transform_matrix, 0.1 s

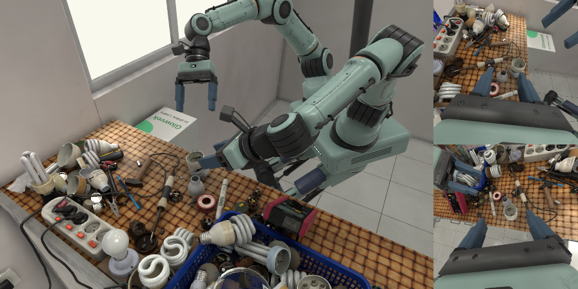R 458 146 945, 17 65 -74, 88 -44 -18, 86. L 445 322 912, 54 -58 -61, -73 -69 1, 52. Camera 531 832 1365, -15 -76 -63, -98 20 -1
right matrix: 0.445 0.878 0.174 0.458 0.617 -0.442 0.651 0.146 0.649 -0.182 -0.739 0.945; gripper: 0.086
left matrix: 0.425 -0.726 0.540 0.445 -0.440 -0.687 -0.578 0.322 0.791 0.008 -0.611 0.912; gripper: 0.052

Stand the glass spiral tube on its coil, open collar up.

done
